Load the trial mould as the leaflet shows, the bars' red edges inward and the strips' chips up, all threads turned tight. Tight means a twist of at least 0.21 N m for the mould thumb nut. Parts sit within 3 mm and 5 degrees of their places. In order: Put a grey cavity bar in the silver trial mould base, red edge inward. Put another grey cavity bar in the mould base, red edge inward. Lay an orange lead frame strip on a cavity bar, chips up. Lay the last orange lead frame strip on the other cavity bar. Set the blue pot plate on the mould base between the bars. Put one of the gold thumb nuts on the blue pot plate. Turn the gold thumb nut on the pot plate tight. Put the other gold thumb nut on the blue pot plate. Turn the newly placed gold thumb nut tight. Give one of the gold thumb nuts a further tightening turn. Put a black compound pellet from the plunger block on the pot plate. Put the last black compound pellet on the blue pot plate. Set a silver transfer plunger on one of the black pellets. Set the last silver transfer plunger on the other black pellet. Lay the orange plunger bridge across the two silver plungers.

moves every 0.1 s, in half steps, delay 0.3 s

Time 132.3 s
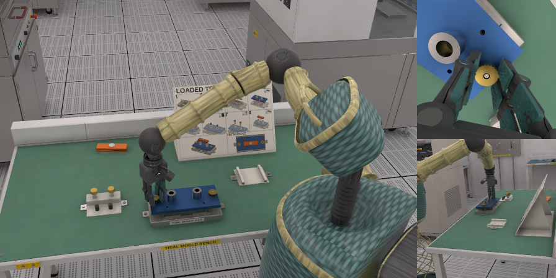C534 R457761545500600500420500440027e560654583

R500498500502574499500
R499498498502600499500e489470481
R499498498502606499500
R499498498500606500500e488464475
R500498500500606500500
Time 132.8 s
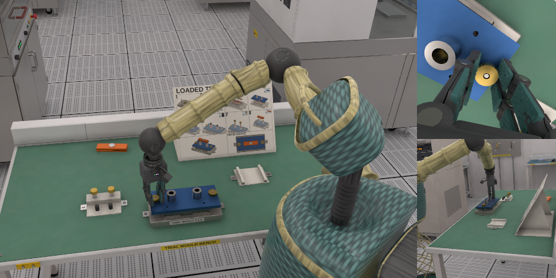C534 R457761545500600500407500462027e559652582

R498498501500608500500e485462471
R497498499499610498500
R497498499499612498500e480458463
R497498499501612497500
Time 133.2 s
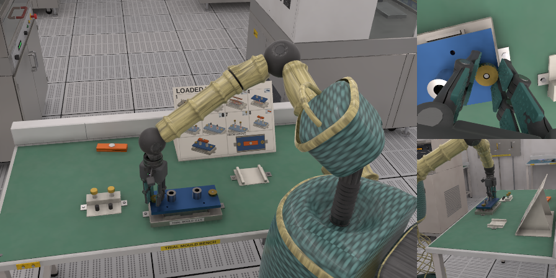C534 R457762545499600501408499539027e557644577

R497498499502612499500e477456455
R497498499500612500500
R497498499500612500500
R497498499500612500500e471452440
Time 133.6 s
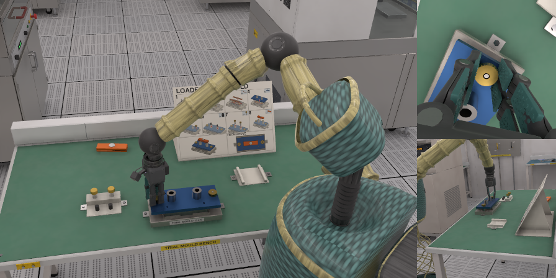C534 R457762545500600500467500594027e552635568

R497498499502612499500
R497498499502612499500e469456432
R497498499502612499500
R497498499502610499500
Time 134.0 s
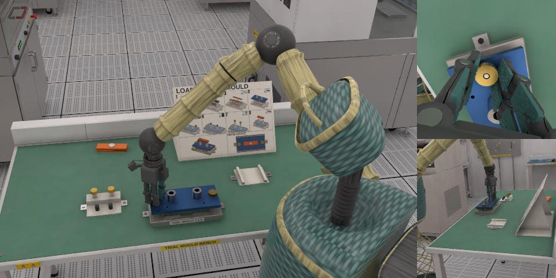C534 R457762545500600500547500588027e547625558

R497496499502612499500e461466420
R497496499502612499500
R496496501502612499500
R496496501502612499500e460482419
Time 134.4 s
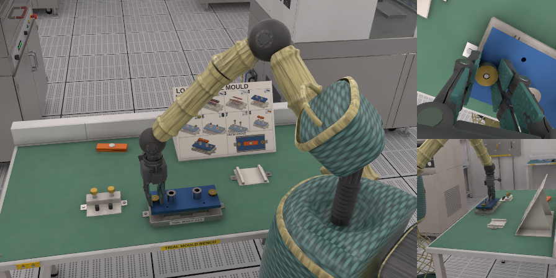C534 R458762545500600500597500524027e540617543

R496496501500590500500
R496496501500548500500
hold
hold
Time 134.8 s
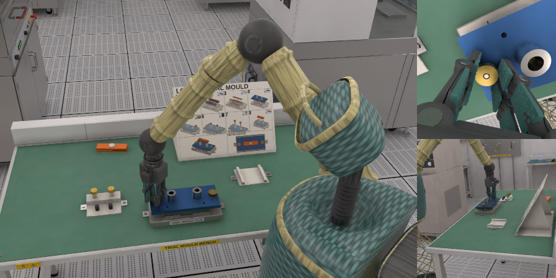C534 R458762545500600501583500445027e532612526

R496496501500498500510
R496496501500498500507
hold
hold
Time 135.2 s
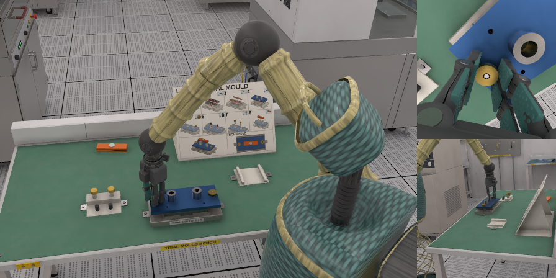C534 R458762545500600501570500428027e530611522

R502500499500494500500
R502500499500458500500
R502500499500416500500
R500502500500394500500e536518579
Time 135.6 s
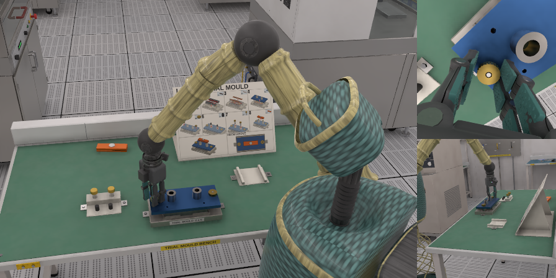C534 R457761546500600501570500429034e530611522

R500502500500388500500
R500500500500388500500
R501500497500388500500e538534578
R501498497500390500500
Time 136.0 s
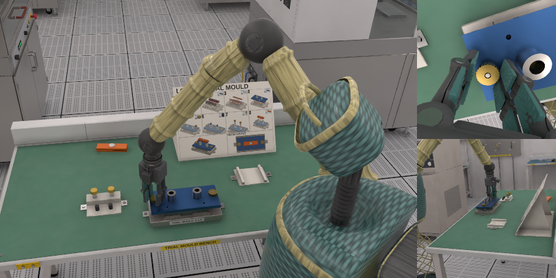C534 R457761545500600501596500472034e535613532

R501500502499390498500
R500500500500388500500e534544571
R499500498500388500500
R500500500500390500500e530548562
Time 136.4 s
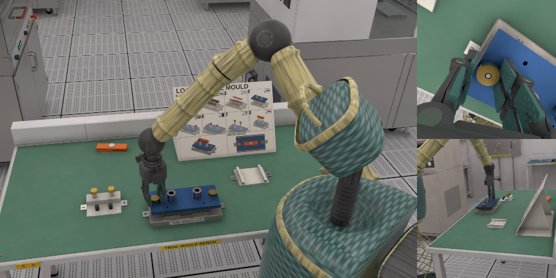C534 R457761545500600501585500553034e543620548

R500500500500390500500
R502502499500388500500e526548553
R502500499500388500500
R500500500499388498500e520548544
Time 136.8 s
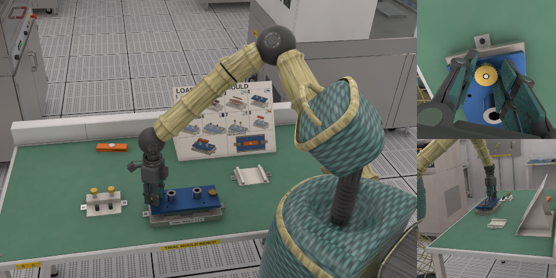C534 R457761545500600501518499598034e549629562

R499500498499390498500
R500502500500392500500e517544537
R502500499498392501500
R502500499498392501500e515540529
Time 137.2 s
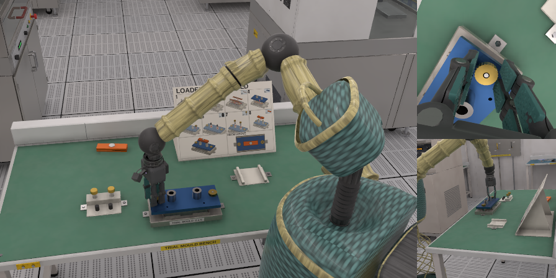C534 R457761545500600501439499579034e554639572

R500500500500394500500
R499500498500394500500e510536522
R499500498500394500500
R500500500500420500500e508528516
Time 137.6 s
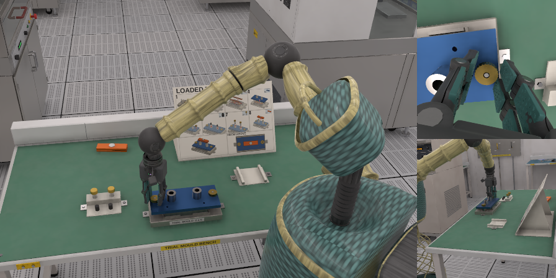C534 R457761546500600500402500521034e558648579

R500500500500464500500
hold
hold
R501500497500500500466
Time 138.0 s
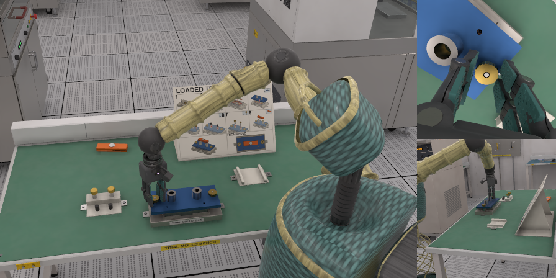C534 R457761546500600501418501443034e560655583

hold
hold
hold
hold
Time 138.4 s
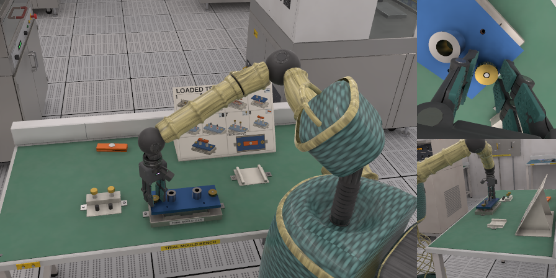C534 R457761545500600501420501440034e560655584

R500498500500528500500
R500498500500570500500e497478488
R500498500500598500500
R499498498500606500500e491466480
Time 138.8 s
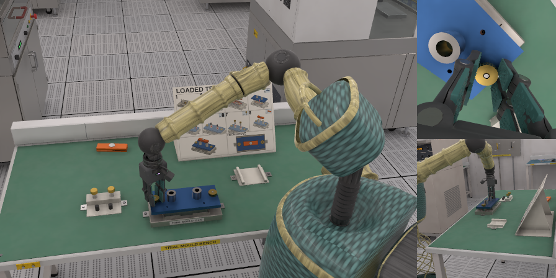C534 R457761545500600501419501442027e560655584

R499498498500606500500
R499498498502606499500e488462475
R499498498502608499500
R500498500502610499500e486460468
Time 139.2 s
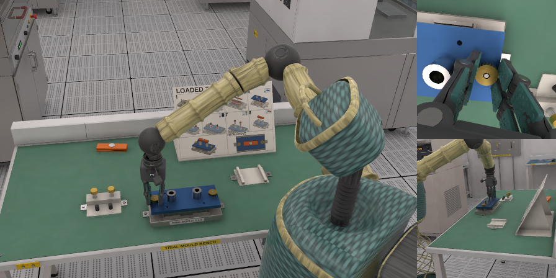C534 R457761545500600500400500509026e558649580

R497498499502612499500
R497498499500612500500e480454460
R497498499502612499500e478454457
R497498499502612499500
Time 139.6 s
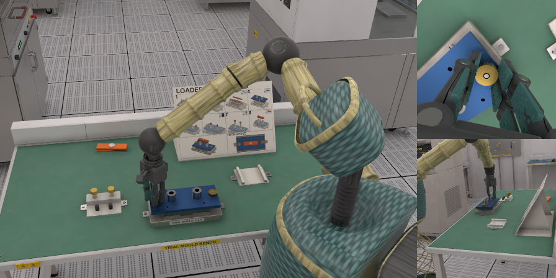C534 R457762545500600500438500578026e555641574

R497498499500612500500e476452446
R497498499500612500500
R497498499502612499500e470454438
R497498499502612499500
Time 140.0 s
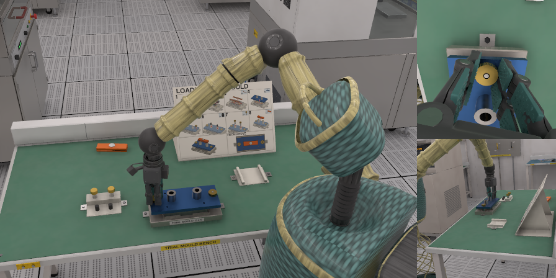C534 R457762545500600500516500599026e551632565

R497498499502612499500
R497496499502612499500e464460425
R497496499502612499500
R497496499502612499500
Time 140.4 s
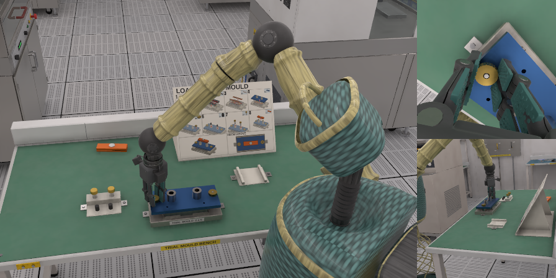C534 R457762545500600500584500555026e545622552

R497496499502612499500e460472419
R497496499502610499500
R496496501502594499500
R496496501502552499500
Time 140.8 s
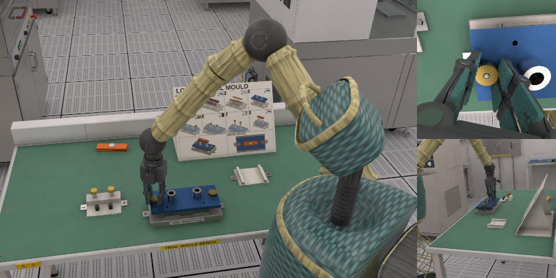C534 R458762545500600500597500475026e537614537

R496496501502516499500
hold
hold
R496496501500498500510
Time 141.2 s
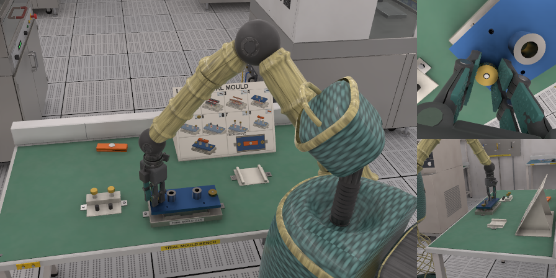C534 R458762545500600500570500428026e530611524

R496496501500498500507
hold
hold
R501500497500482500500e510504518
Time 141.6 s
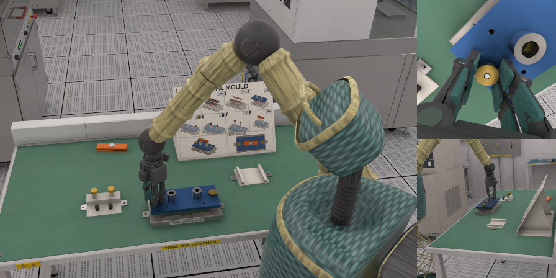C534 R457762546500600501569500428034e530611523

R502502499500440500500
R502502499500404500500e535516570
R503500501500388500500
R500500500500388500500
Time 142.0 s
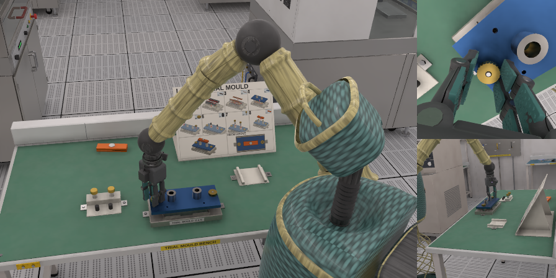C534 R457761545500600501577500436034e531611524

R500500500500388500500e538532581
R500500500500388500500
R500500500500388500500e537542576
R500500500500388500500
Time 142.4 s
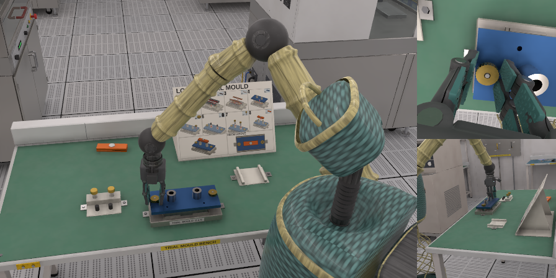C534 R457761545500600501599500512034e538615539

R499500498500388500500
R499498498500388500500e530546562
R502500499500388500500
R503502501500388500500e525550555
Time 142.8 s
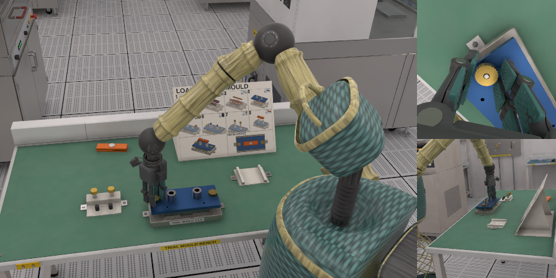C534 R457761546500600501557499582034e546624555

R500500500500388500500
R499500498500388500500e520548544
R501500497500388500500
R502500499500388500500e517546537
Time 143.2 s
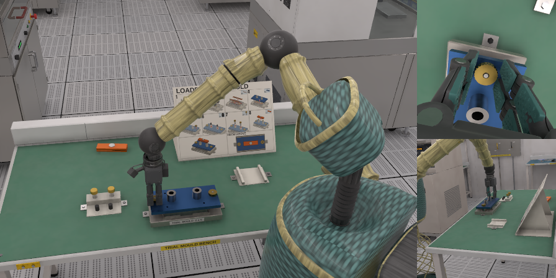C534 R457761546500600501477499597034e552634568

R500500500500390500500
R500502500500404500500
R500500500500446500500e507522514
R499498498500484500500
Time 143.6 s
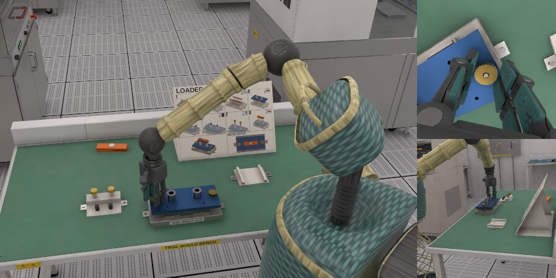C534 R457761545500600501412499548034e556644576

R500500500500498500500
hold
hold
R502500499500500500466
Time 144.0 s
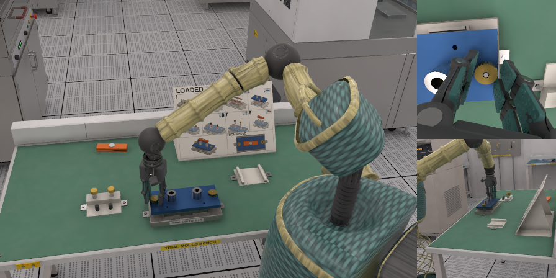C534 R457761546500600501401500516034e558649580

hold
R499498498
hold
R499498498500514500500
R499498498500554500500
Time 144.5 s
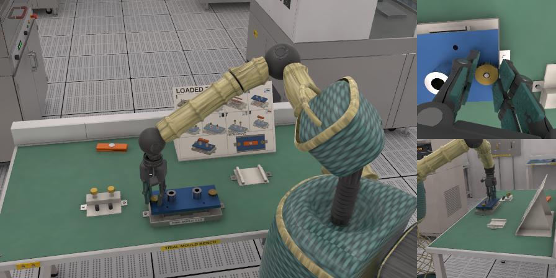C534 R457761545500600501401500516027e558649580

R499498498500590500500e489468476
R499498498500604500500
R497498499500608500500e484460470
R497498499502610499500
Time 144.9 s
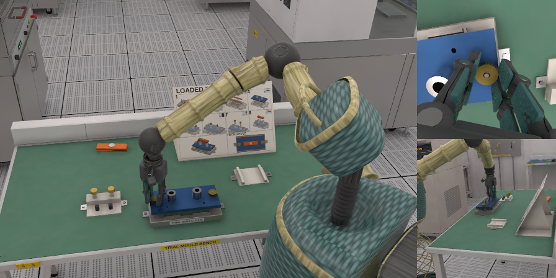C534 R457761545500600501405500532027e557646578

R497498499500612500500e480456460
R497498499500614500500
R497498499500614500500e476454451
R497498499500612500500
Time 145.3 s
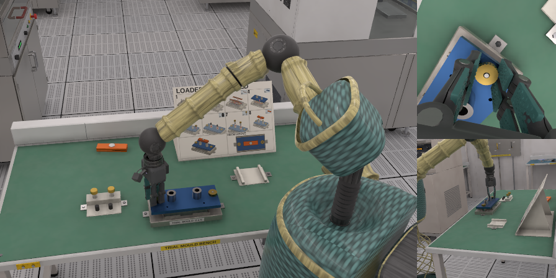C534 R457762545500600501457499590027e554638571

R497498499500612500500e473454441
R497498499502612499500
R497498499502614499500e466456431
R497498499502614499500
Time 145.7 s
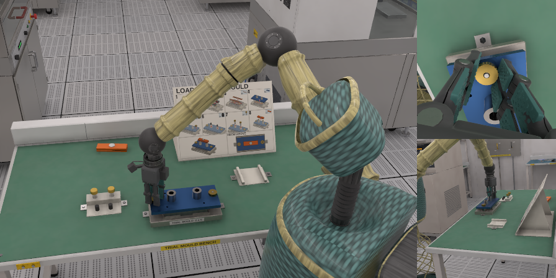C534 R457762545500600500538500592027e549628561

R497498499500614500500
R497498499500614500500e464466421
R497498499502614499500e464472421
R497498499502616499500
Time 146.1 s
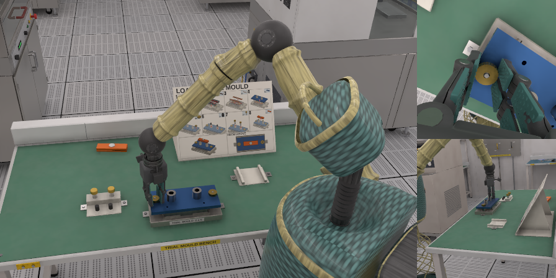C534 R457762545500600500594500534027e542619548

R496498498500610500500
R496498501503570501500e475486449
R496498501501526502500
hold
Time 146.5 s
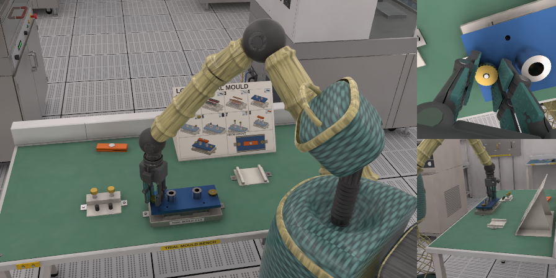C534 R458762545500600500589500454027e534613532

hold
R494498499500500500510
R494498499500500500507
R496498498
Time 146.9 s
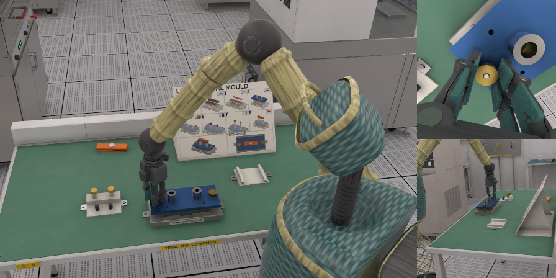C534 R458762545500600500570500429027e531612526

hold
R502494499
R502484499
R500474500
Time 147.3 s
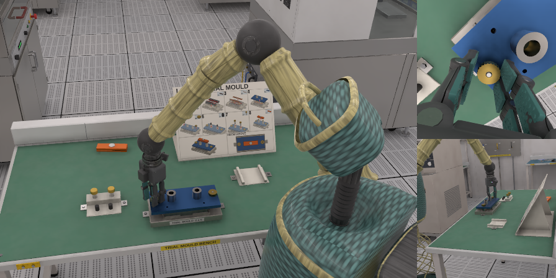C534 R457761545500600501570500429034e531612525

R500468500
R506466501500486500500
R517462503500460500500
R531464506501436502500
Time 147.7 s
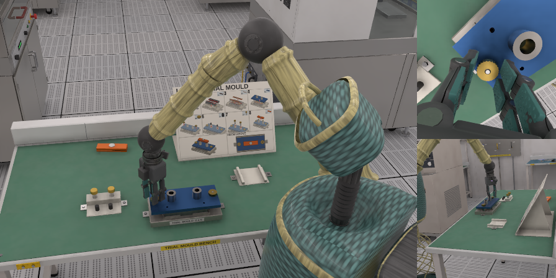C534 R457758545500600500570500429034e533610525

R542470508501422502500e570490561
R547482509500414500500e572502572
R543490510499412498500e568508572
R542494508500414500500e564514570
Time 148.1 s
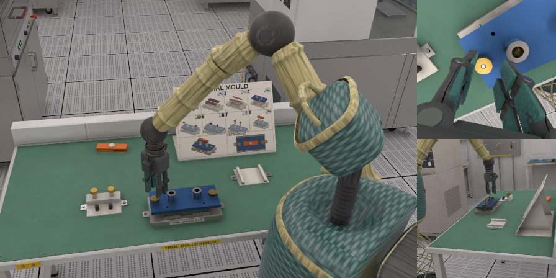C534 R460751546499600501586501450034e542606528

R542494508500414500500e564518570
R541496506500412500500e562524567
R539498508502412499500e561528565
R537498509502414499500
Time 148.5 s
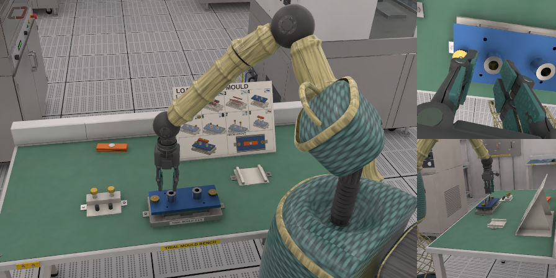C534 R470748548499600501599501512034e557607543

R538498506500414500500
R538500506500412500500e559536559
R539502508500412500500e558540557
R537502509499414498500e557540553
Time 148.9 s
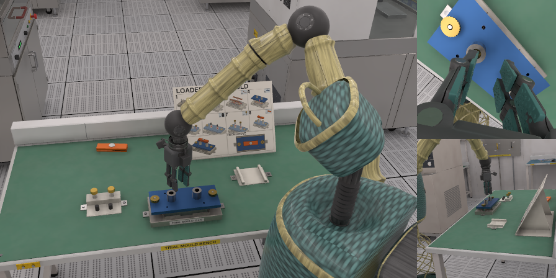C534 R478747550499600501572500570034e570612557

R539502508502414499500e556540547
R539502508502412499500e553540544
R541502506500412500500e553540539
R542504508500414500500e556540537
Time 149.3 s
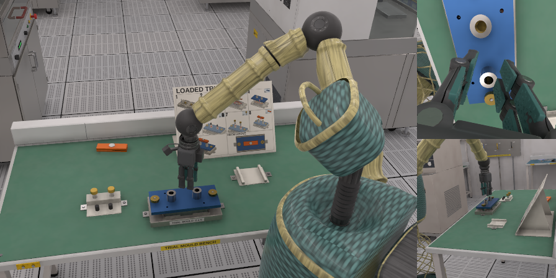C534 R487747551499600500515500599034e583620569

R543506507500414500500e554540534
R544510509500412500500e555540531
R547516509502412499500e553542529
R542522508502422499500e544540526
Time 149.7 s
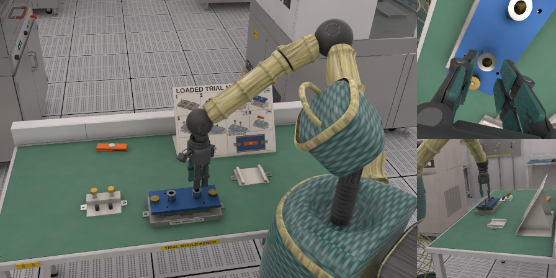C534 R495748553499600500452499588034e596629578

R529528504500440500500e526534521
R516524502499464498500e511522512
hold
R502502499
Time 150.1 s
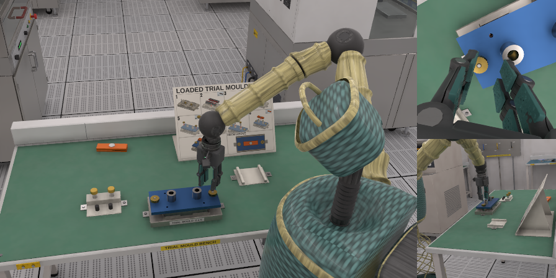C534 R505751555499600501409499542034e607637584

hold
R500500500500500500500
hold
hold
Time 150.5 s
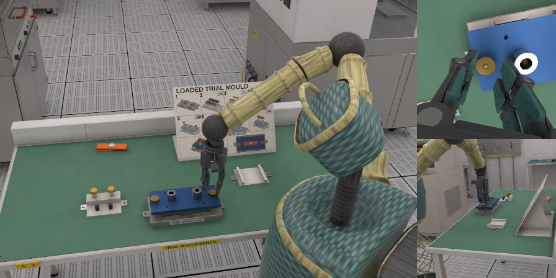C534 R507754555500600500404500527034e609640586

R501508497
R501518497
R499520498
R499518498
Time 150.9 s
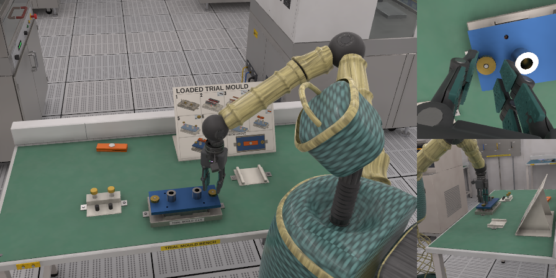C534 R507754555500600500404500527034e609640586

R499516498
R500514500
R500512500
R500510500
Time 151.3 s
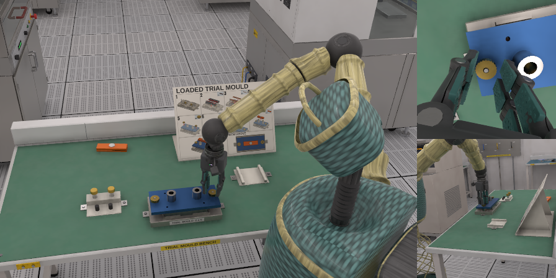C534 R507758555500600500404500527034e607641586

hold
hold
hold
R501500497500500500466
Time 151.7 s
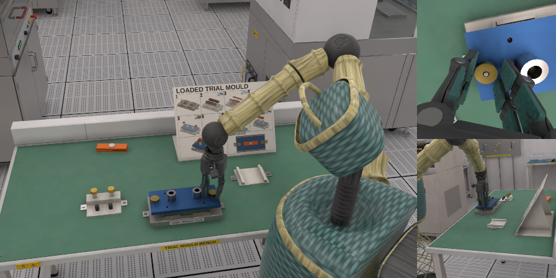C534 R507761555500600500404500527034e605642587

hold
R500500500
hold
R500500500500524500500e500500500
R500500500500566500500
